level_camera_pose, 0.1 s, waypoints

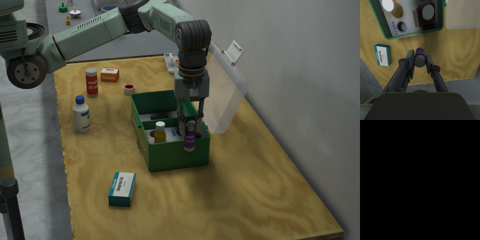R 40 711 1161, 0 100 -1, 100 0 8, 26. Base. Camera 883, 1 51 86, 100 -2 0
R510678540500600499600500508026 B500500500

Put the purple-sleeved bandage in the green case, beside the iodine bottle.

R499671551500600500600500508025
